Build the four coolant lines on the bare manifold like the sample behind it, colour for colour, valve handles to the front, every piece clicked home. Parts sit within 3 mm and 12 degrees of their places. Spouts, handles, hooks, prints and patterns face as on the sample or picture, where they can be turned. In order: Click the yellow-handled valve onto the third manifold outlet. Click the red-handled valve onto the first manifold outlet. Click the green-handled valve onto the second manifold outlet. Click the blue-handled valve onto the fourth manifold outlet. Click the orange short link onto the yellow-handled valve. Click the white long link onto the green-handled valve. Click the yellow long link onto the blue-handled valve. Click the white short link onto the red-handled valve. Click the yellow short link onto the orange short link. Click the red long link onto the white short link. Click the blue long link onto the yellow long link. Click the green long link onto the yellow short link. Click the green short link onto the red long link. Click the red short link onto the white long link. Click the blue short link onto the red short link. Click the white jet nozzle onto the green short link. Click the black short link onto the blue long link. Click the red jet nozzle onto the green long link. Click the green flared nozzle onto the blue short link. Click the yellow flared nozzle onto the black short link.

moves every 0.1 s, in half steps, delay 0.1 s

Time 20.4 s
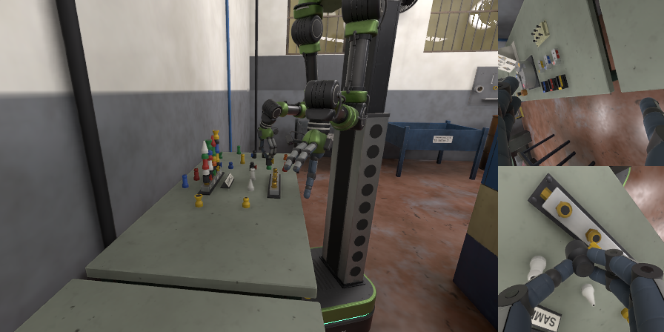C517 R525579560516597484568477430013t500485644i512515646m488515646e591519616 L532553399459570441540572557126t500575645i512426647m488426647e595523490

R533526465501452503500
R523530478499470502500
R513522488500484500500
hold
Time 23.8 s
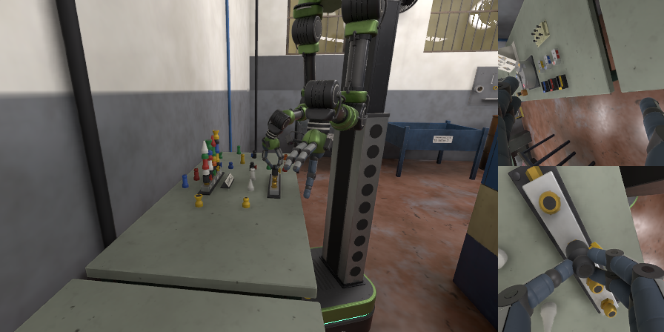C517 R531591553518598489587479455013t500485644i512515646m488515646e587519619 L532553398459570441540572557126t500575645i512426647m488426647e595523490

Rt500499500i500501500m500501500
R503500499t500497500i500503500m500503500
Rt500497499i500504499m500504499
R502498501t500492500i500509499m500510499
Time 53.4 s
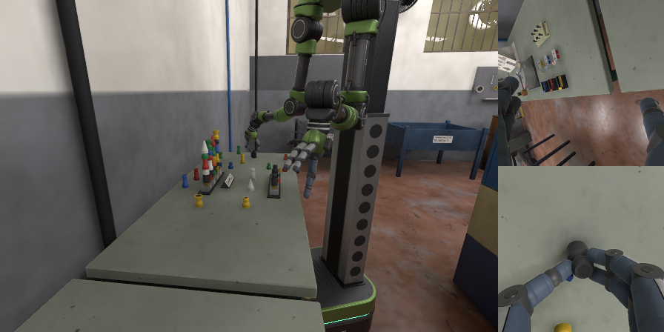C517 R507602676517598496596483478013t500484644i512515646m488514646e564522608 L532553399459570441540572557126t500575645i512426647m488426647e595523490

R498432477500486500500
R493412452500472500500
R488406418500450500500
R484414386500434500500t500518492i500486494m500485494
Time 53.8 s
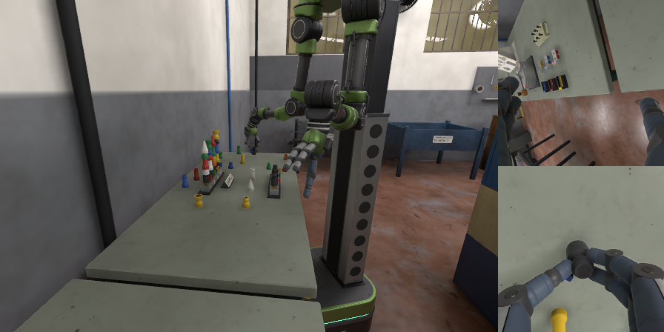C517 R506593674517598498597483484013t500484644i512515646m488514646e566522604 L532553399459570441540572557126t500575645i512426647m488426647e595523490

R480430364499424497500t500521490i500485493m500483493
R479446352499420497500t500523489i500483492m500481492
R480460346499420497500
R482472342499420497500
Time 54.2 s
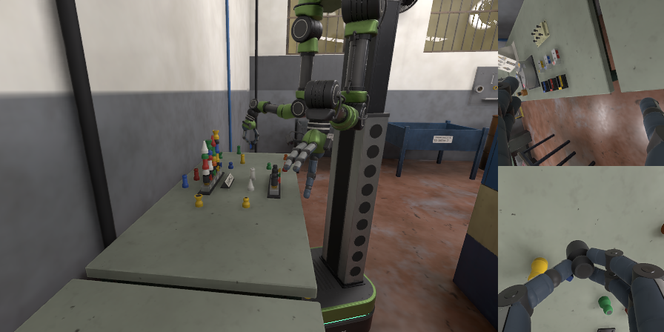C517 R503580654518598505596482522012t500484644i512514646m488514646e573523596 L532553399460570441540572557126t500575645i512426647m488426647e595523490

R486480340499420497500
R486488338499420497500
R491492338499420497500
R496498336501420498500
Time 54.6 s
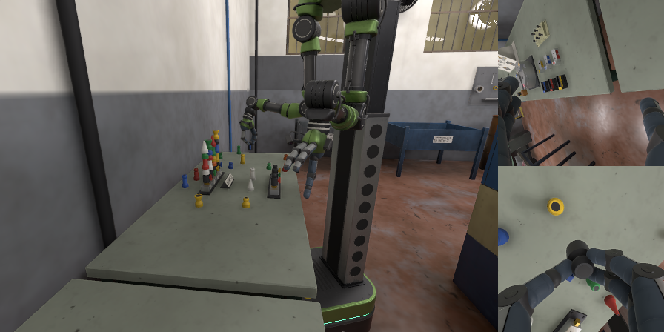C517 R500576628515598514576479561012t500484644i512514645m488513646e582522592 L532553399460570441540572557126t500575645i512426647m488426647e595523490

R504500338501418498500
R513504343501418498500
R527506352498418499500
R542508362498418499500
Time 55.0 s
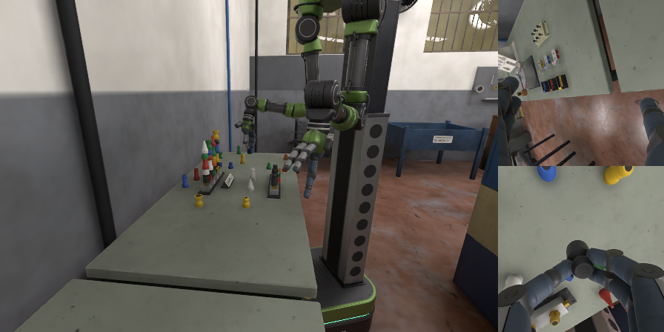C517 R500576602509597521541477588012t500484644i512514645m488513646e588521596 L532553399460570441540572557126t500575645i512426647m488426647e595523490

R561510376496416500500
R578510392496416500500
R601510412492416498500
R619512431490418497500
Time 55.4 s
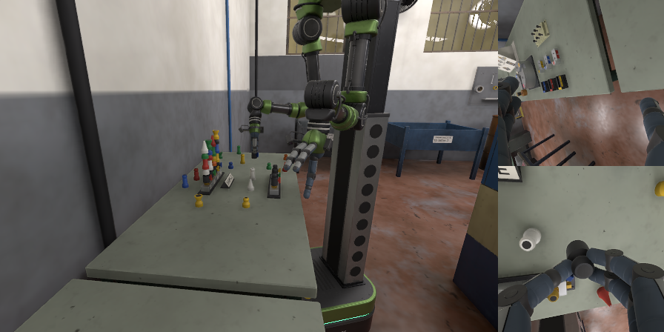C517 R508577580498597523496477597012t500484644i512514645m488513646e593520602 L532554398460570441540571557126t500575645i512426647m488426647e595523490

R628520451488424496500
R622530468491434495500
R592536482493454496500
R557538493495472497500
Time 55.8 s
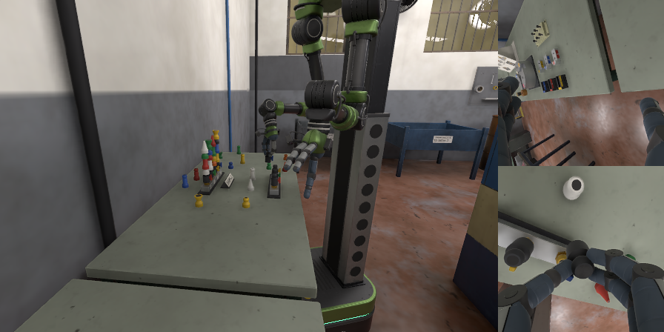C517 R527580570491598516455482587012t500484644i512514645m488513646e603516611 L532553398459570441540572557126t500575645i512426647m488426647e595523490

R528528498
hold
hold
hold
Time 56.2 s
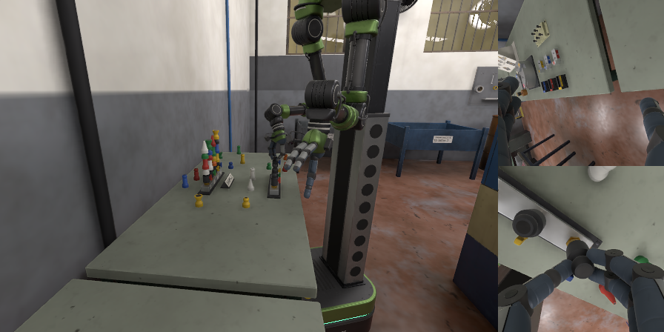C517 R534585569490599513444484581012t500484644i512514645m488513646e606514615 L532553399459570441540572557126t500575645i512426647m488426647e595523490

hold
R502508501499502497500
R500518500500502496500
R499528502
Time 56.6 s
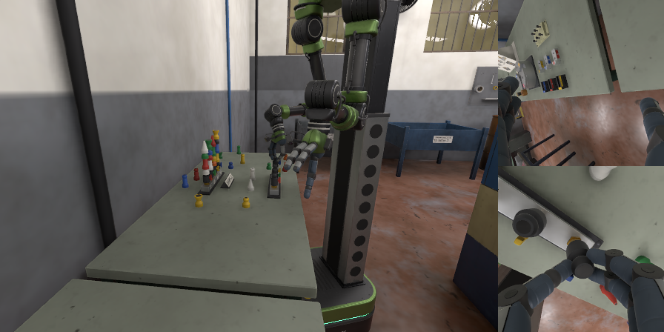C517 R534586569491599513444485582012t500484644i512514645m488513646e606514615 L532553399459570441540572557126t500575645i512426647m488426647e595523490

R499532502
R502534501501500498500
R502534501
R502534501
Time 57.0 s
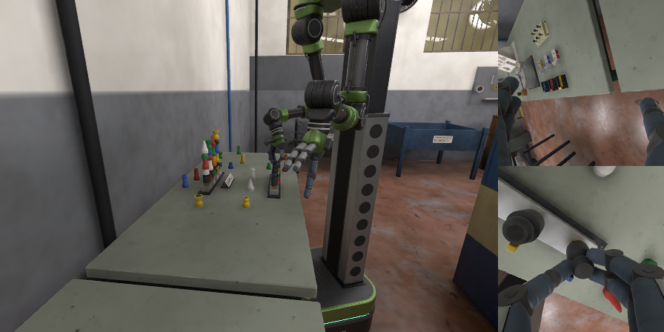C517 R534591569493599513445485582012t500485644i512514645m488513646e604515614 L532553399459570441540572557126t500575645i512426647m488426647e595523490

R502534501
R502534501
hold
R501522503
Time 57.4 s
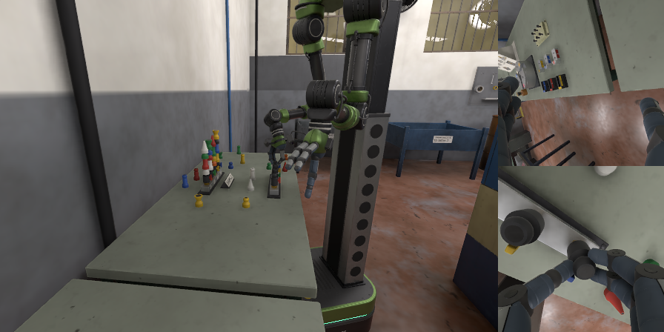C517 R535592569492599514445484582013t500486643i512516645m488515645e604515614 L533553399459570441540572557126t500575645i512426647m488426647e595522490

R501512503
R501504503
R501498503
hold
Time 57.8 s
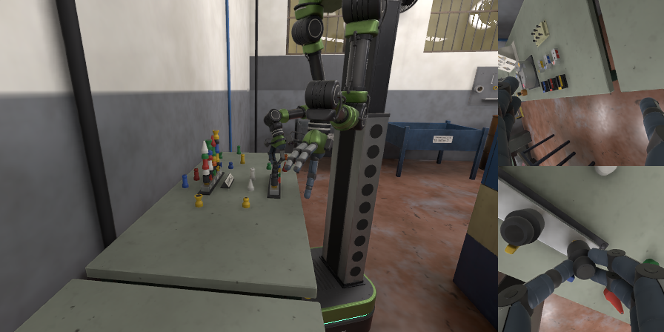C517 R534591569493599514445485582012t500486643i512516645m488515645e604515614 L532554399459570441540572557126t500575645i512426647m488426647e595523490

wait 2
Rt500517493i500487496m500485495
R500498500t500506498i500495499m500495499
Rt500499500i500501500m500501500
Rt500498500i500502500m500502500
Rt500497499i500503499m500503499
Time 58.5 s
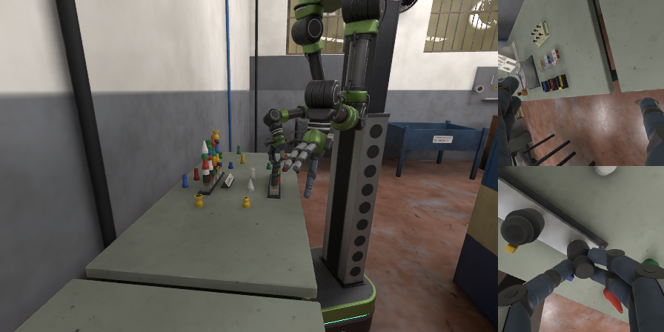C517 R534591569493599513444485582016t500483644i512517646m488516646e604515614 L532553399459570441540572557126t500575645i512426647m488426647e595523490

Rt500496500i500504500m500504500
Rt500489501i500511501m500512500
Ri500509501m500511500
Rt500493501m500508500
Rm500503500
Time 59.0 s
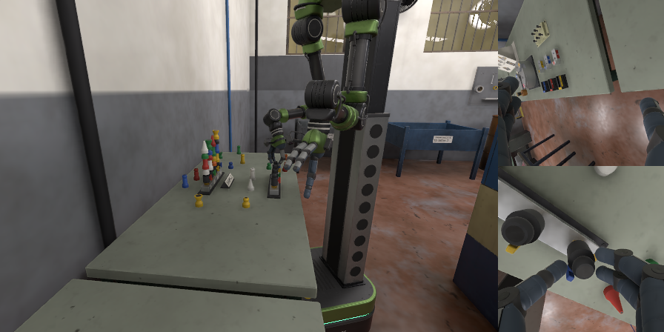C517 R534591569493599513445485582034t500474645i512525646m488525646e604515614 L532553399459570441540572557126t500575645i512426647m488426647e595523490

hold
Rt500499500
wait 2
R502496501
R502484501
R499468502
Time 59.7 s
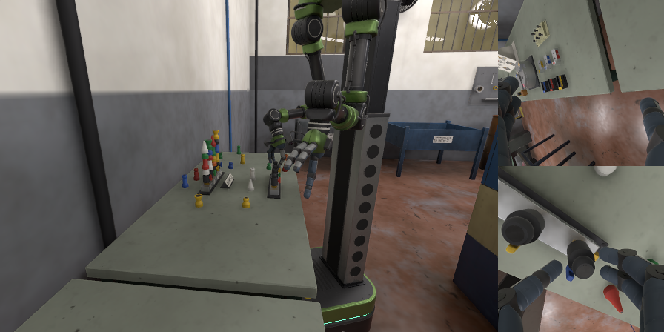C517 R534591569493599513445485582039t500471645i512528646m488528646e604515614 L532553399459570441540572557126t500575645i512426647m488426647e595523490

R483454507502498501500
R463450515504494502500
R428460531504486505500
R399476547506480505500
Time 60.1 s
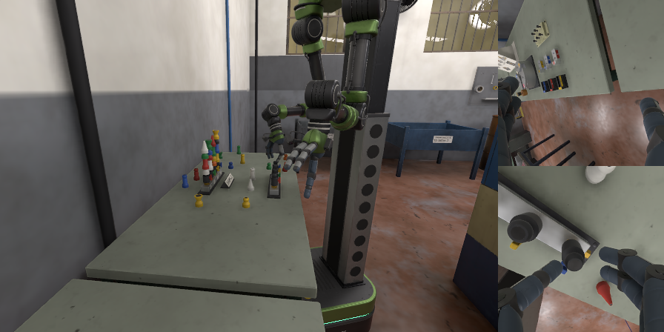C517 R531584570492599514443484581039t500471645i512528646m488528646e604516613 L532553399459570441540572557126t500575645i512426647m488426647e595523490

R384492569509476509500
R385506589511472510500
R402514612512470511500
R424518630512470511500
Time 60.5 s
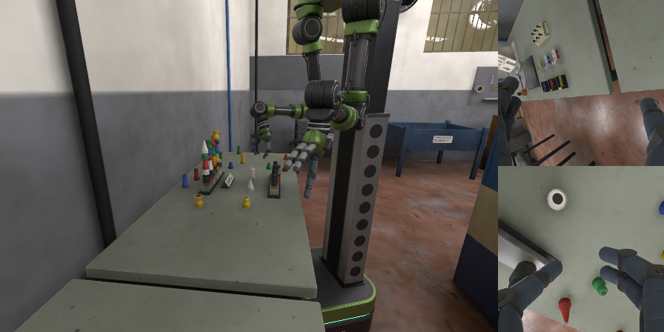C517 R512583581485598516433478571039t500471645i512528646m488528646e594520603 L532554398459570441540571557126t500575645i512426647m488426647e595523490

R453516644512470513500
R478516653510472512500
R501512656508472511500
R522510655507472508500
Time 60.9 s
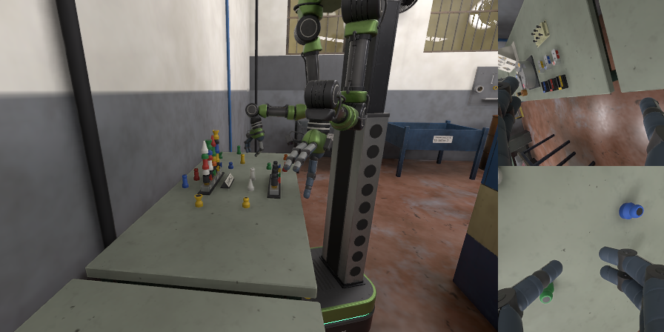C517 R503585605476595518424470558040t500471645i512528646m488528646e589521596 L532553399459570441540572557126t500575645i512426647m488426647e595523490

R541506652506474505500
R559504647505474503500
R577502639503476499500
R594500629501476498500
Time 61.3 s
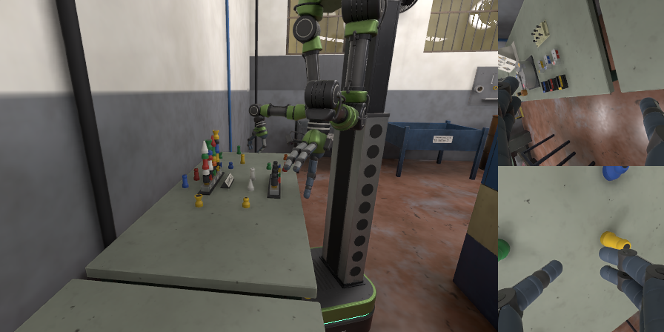C517 R509586629470594516417466545040t500471645i512528646m488528646e588521590 L532553399459570441540572557126t500575645i512426647m488426647e595523490

R609500616499478493500
R620500604498480490500
R629502591496480487500
R637504579497482485500
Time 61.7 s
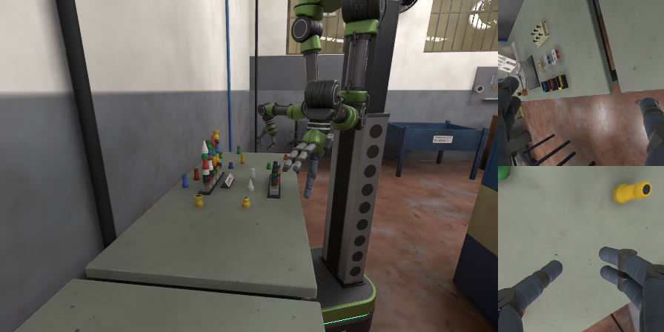C517 R526586648471595510411470535040t500471645i512528646m488528646e584521585 L532553399459570441540572557126t500575645i512426647m488426647e595523490

R642508569496482482500
R645516559495484479500
R634530546495486479500
R615544534497490480500
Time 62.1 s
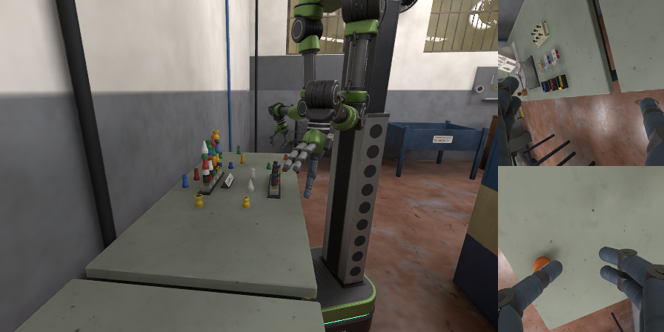C517 R549588660479598505406479527040t500471645i512528646m488528646e578521583 L532553399459570441540572557126t500575645i512426647m488426647e595523490

R581550521
R548548511500496491500
R521532504
hold
